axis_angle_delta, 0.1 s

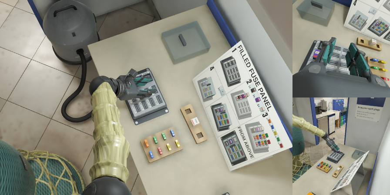R 744 46 122, 75 -7 -65, -8 -100 0, 41. Camera 495 -359 1297, 18 29 -94, 88 -47 2

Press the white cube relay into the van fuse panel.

position: 2.7 -4.3 0.0; rotation: 0.11 -0.57 -0.81 0.1
